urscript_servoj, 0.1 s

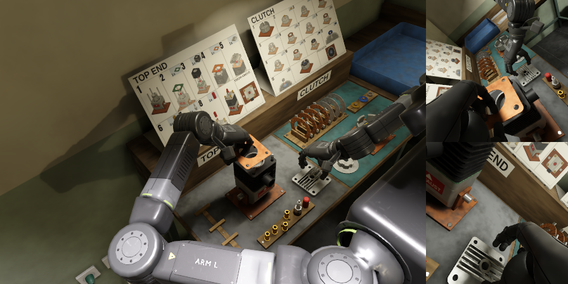R joints 59 57 -96 136 17 -77 88, 334 -175 915, 0 0 -100, 100 4 0, 57, tips 15 10 124, 23 82 125, 7 83 125, -10 40 67, -22 39 59. L joints 81 40 -78 100 106 -64 -35, 430 60 1083, 0 -4 -100, 0 100 -4, 7, tips 18 -32 106, 18 -62 108, 6 -45 65, -10 -42 58, -22 -41 52. Torso joints 391. Base. Camera -42 435 1787, 58 -37 -72, -62 -78 -10
servoj([1.0230, 0.9903, -1.6685, 2.3725, 0.3020, -1.3506, 1.5304]) # right
rq_move(103) # right
set_thumb([0.015, 0.010, 0.124]) # right
set_index([0.023, 0.082, 0.125]) # right
set_middle([0.007, 0.083, 0.125]) # right
set_ring([-0.010, 0.040, 0.067]) # right
set_little([-0.022, 0.039, 0.059]) # right
servoj([1.4161, 0.7027, -1.3567, 1.7449, 1.8521, -1.1174, -0.6101]) # left
rq_move(238) # left
set_thumb([0.018, -0.032, 0.106]) # left
set_index([0.018, -0.062, 0.108]) # left
set_middle([0.006, -0.045, 0.065]) # left
set_ring([-0.010, -0.042, 0.058]) # left
set_little([-0.022, -0.041, 0.052]) # left
set_torso([0.391])
set_base([0.000, 0.000, 0.0000])

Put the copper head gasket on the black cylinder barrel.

servoj([1.0240, 0.9905, -1.6677, 2.3748, 0.3029, -1.3525, 1.5304]) # right
set_thumb([0.015, 0.011, 0.124]) # right
set_little([-0.021, 0.039, 0.059]) # right
servoj([1.3986, 0.6632, -1.3725, 1.7485, 1.8167, -1.0790, -0.5766]) # left
rq_move(247) # left
set_thumb([0.018, -0.033, 0.105]) # left
set_index([0.019, -0.057, 0.106]) # left
set_middle([0.006, -0.044, 0.065]) # left
set_ring([-0.011, -0.041, 0.058]) # left
set_little([-0.021, -0.040, 0.053]) # left
set_base([0.000, 0.000, -0.0001])
